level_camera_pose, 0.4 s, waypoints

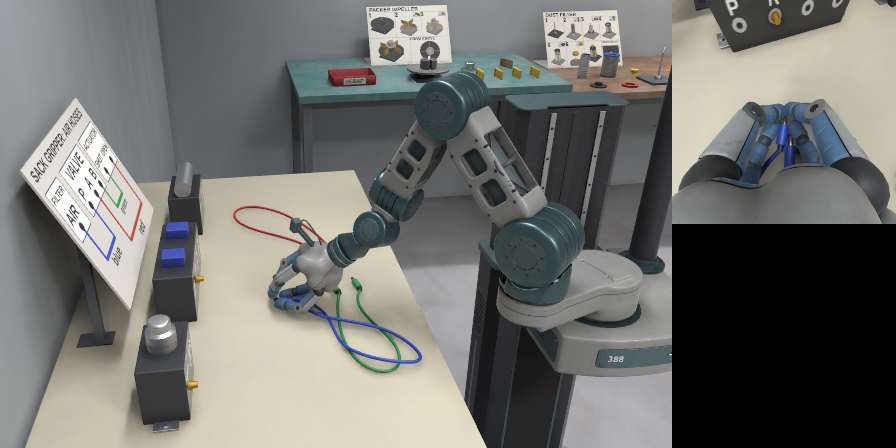R -120 720 1122, -75 64 17, 60 54 59, 11, tips 0 -8 159, 12 0 160, 0 22 157, -23 0 156. Base. Camera 747, 0 45 89, 100 0 0
R470680530425564517560554559011t500500500i500500500m500500500r500500500 B500500500

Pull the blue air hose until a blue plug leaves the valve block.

R470680530426565517560554559000t500523485i468500477m500471483r528500484
